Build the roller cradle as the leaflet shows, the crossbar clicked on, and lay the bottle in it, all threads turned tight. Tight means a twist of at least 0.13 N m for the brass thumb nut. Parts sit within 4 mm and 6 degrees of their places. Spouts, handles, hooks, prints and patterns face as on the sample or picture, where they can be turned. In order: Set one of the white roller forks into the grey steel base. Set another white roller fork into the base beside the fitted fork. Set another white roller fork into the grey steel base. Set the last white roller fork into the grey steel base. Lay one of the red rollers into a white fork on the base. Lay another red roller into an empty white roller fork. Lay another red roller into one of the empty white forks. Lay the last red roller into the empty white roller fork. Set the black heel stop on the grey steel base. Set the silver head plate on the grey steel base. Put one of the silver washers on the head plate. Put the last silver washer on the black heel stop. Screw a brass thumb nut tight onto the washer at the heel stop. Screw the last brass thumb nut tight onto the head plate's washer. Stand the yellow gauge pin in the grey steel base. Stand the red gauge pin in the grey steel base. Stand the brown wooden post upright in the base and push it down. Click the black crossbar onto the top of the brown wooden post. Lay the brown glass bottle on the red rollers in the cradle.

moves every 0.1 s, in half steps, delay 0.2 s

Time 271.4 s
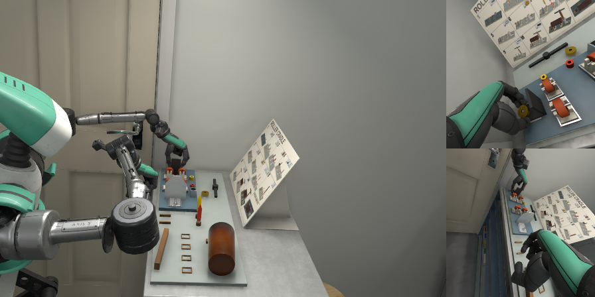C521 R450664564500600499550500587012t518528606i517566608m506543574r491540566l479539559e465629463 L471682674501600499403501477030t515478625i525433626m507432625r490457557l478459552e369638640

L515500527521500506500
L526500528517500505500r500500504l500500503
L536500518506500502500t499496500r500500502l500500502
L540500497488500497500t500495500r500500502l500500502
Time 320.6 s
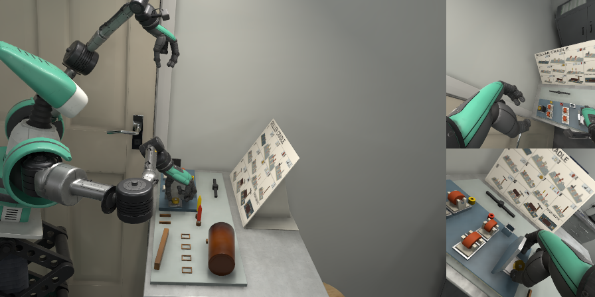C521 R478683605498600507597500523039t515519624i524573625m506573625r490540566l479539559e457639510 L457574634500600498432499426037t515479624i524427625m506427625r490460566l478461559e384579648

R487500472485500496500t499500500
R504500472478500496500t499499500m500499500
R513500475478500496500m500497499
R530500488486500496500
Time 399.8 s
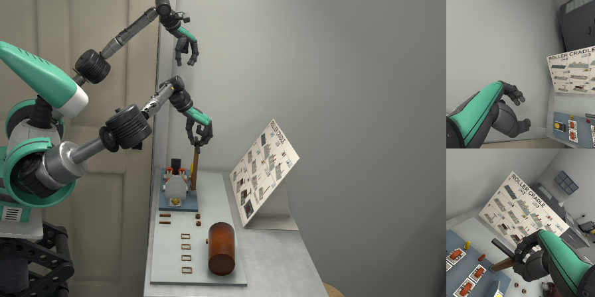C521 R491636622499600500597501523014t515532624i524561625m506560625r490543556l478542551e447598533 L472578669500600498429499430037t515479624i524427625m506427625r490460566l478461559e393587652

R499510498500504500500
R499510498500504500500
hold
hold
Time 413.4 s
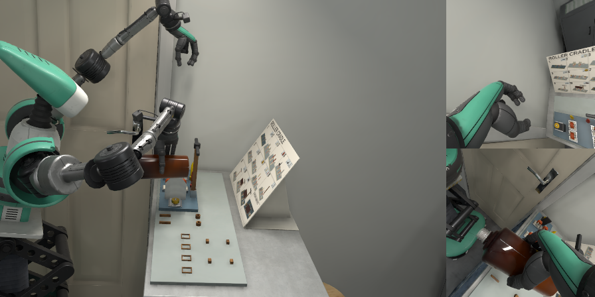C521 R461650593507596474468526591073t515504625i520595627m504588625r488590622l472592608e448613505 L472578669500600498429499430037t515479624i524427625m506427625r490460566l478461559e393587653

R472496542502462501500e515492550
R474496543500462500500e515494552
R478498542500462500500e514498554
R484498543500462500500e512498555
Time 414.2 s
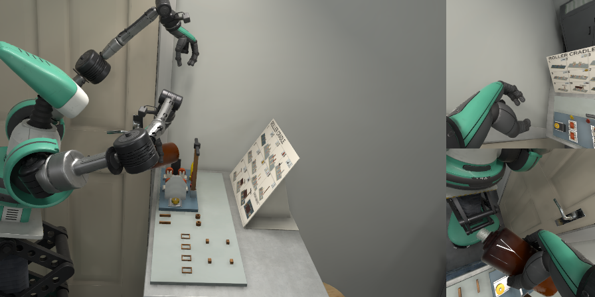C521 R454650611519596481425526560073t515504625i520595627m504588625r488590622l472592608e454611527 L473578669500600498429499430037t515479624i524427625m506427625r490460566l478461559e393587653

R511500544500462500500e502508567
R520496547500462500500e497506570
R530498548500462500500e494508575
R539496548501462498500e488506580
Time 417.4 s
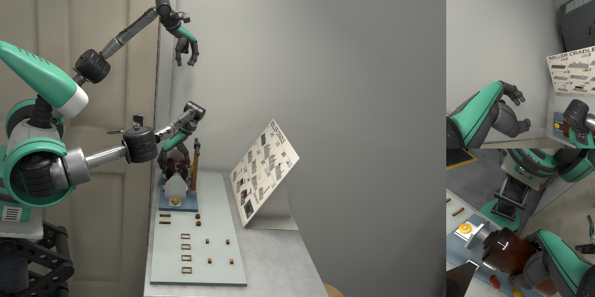C521 R473670640526597499404526489073t515504625i520595627m504589625r487590622l472592608e449625573 L472578669500600498429499430037t515479624i524427625m506427625r490460566l478461559e392587653

R500504500
hold
hold
R500506500t500537495i500487502m501488499r500498500
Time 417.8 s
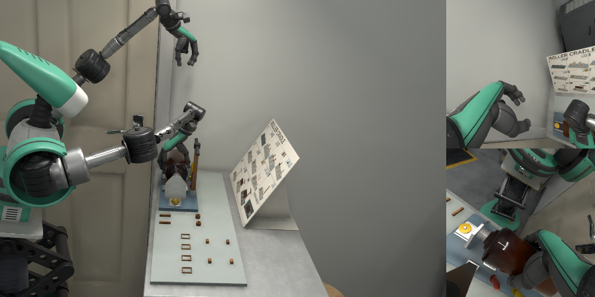C521 R473670640526597500404526489073t515504625i520595627m504589625r487590622l472592608e449625573 L472578669500600498429499430037t515479624i524427625m506427625r490460566l478461559e393587653

Rt500513500i500496501m500496500r500499500
Rt500499500i500501500m500501500r500501500
Rt500499500i500502500m500501500r500502500l500502500
Rt500499500m500502500l500503499
Rt500499500m500503500r500503500l500503499
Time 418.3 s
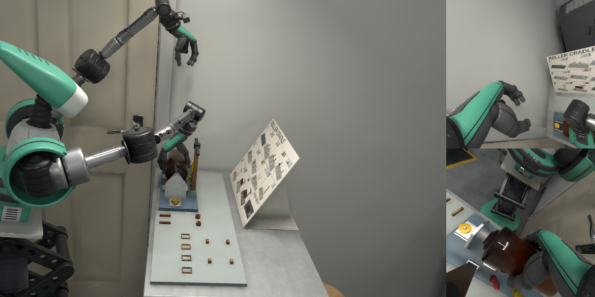C521 R473670640526597500404526489077t515501624i520596627m504590626r487590622l472592608e449626573 L472578669500600498429499430037t515479624i524427625m506427625r490460566l478461559e393587653

Rt500495500i500502500m500507500r500507500l500505498
Rt500493500i500505499m500508500r500508500l500507497
Rt500495500i500506498
Ri501506498r500502500l500502499
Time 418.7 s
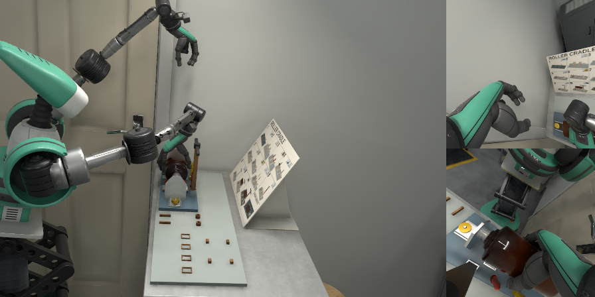C521 R473671640526597499404526489084t515498624i520599626m504595626r487596622l472597606e449626573 L472578669500600498429499430037t515479624i524427625m506427625r490460566l478461559e392587653

hold
Rl500499501
Ri500501500
hold
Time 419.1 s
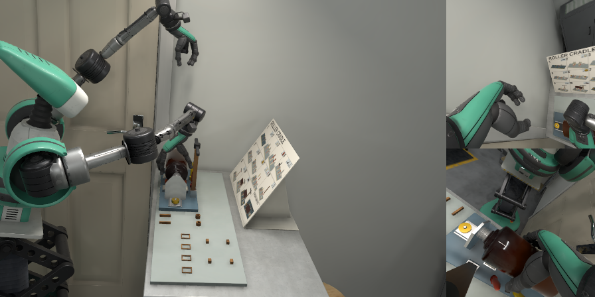C521 R473671640526597499404526489093t515494624i521606624m504599626r487600622l473599605e449626573 L472578669500600498429499430037t515479624i524427625m506427625r490460566l478461559e392587653

Ri500499501
R500498500i500497501
R500490500i500496501
R498478499i500496501
R498458499i500496500
R496440499i500498500
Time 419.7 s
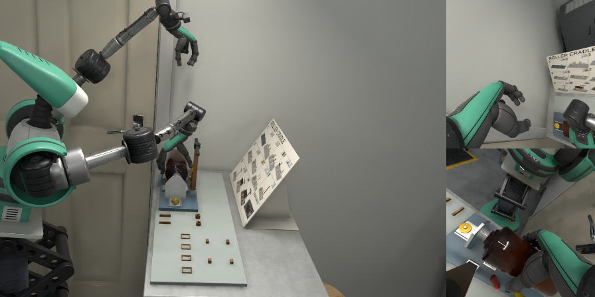C521 R473669640526597499404526489091t515494624i521601626m504599626r487600622l473599605e449625573 L472578669500600498429499430037t515479624i524427625m506427625r490460566l478461559e392587653

R484428491e491462493
R467428483e502458476
R456438478e508462463
R454454477
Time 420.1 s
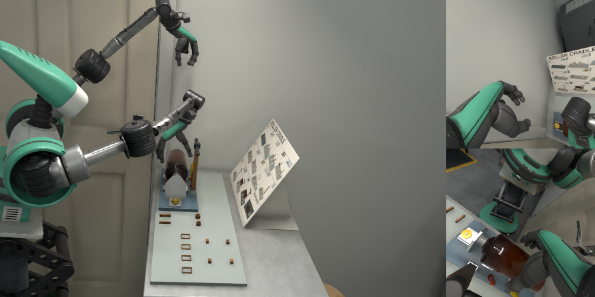C521 R470655638526597500404526489090t515494624i521599626m504599626r487600622l473599605e448618572 L472578669500600498429499430037t515479624i524427625m506427625r490460566l478461559e392587653

R464470482
R477484487
R489494495
R496498499
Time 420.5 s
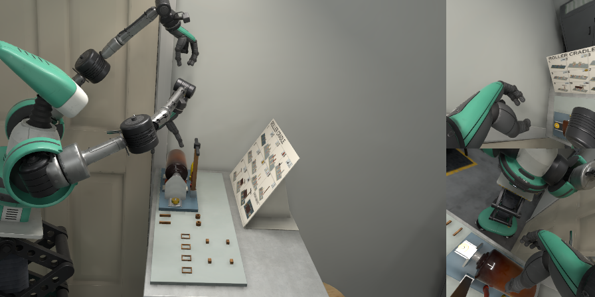C521 R462648635526596499404526489090t515494624i521599626m504599626r487600622l473599605e450614565 L472578669500600498429499430037t515479624i524427625m506427625r490460566l478461559e392587653

hold
hold
hold
hold
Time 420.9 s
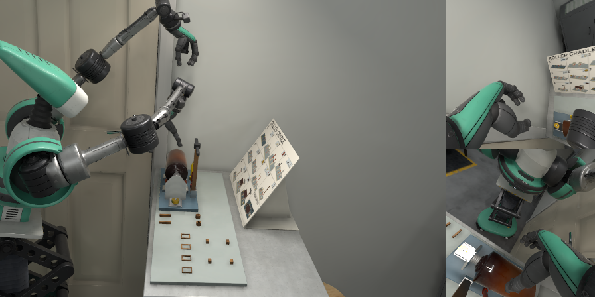C521 R462648635526597499404526489090t515494624i521599626m504599626r487600622l473599605e450614565 L472578669500600498429499430037t515479624i524427625m506427625r490460566l478461559e392587653

hold
hold
hold
hold
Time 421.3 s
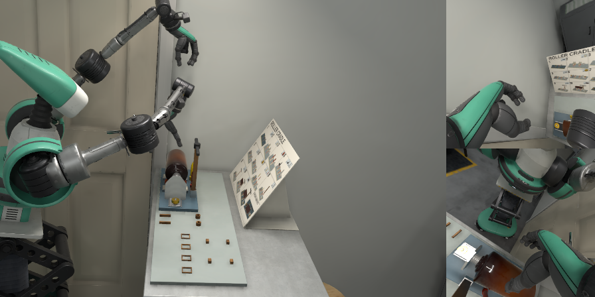C521 R462648635526597499404526489090t515494624i521599626m504599626r487600622l473599605e450614565 L472578669500600498429499430037t515479624i524427625m506427625r490460566l478461559e392587653

done
